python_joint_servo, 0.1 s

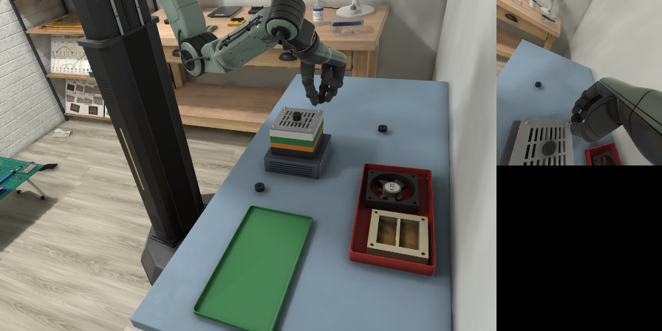R joints 16 17 103 40 -111 -67, 555 -6 178, -1 0 -100, 36 93 0, 16, tips 19 38 148, 31 74 150, 8 73 150, -13 52 67. Torso joints 757. Camera 876 -818 623, -46 66 -60, 86 50 -12
arm.servo_j([0.276, 0.291, 1.796, 0.692, -1.930, -1.171])
arm.gripper.move(0.016)
arm.move_thumb(0.019, 0.038, 0.148)
arm.move_index(0.031, 0.074, 0.150)
arm.move_middle(0.008, 0.073, 0.150)
arm.move_ring(-0.013, 0.052, 0.067)
torso.move(0.757)

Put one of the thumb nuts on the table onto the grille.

arm.servo_j([0.277, 0.290, 1.794, 0.694, -1.933, -1.180])
arm.gripper.move(0.001)
arm.move_thumb(0.020, 0.046, 0.146)
arm.move_index(0.030, 0.069, 0.148)
arm.move_middle(0.008, 0.069, 0.149)
arm.move_ring(-0.013, 0.051, 0.068)
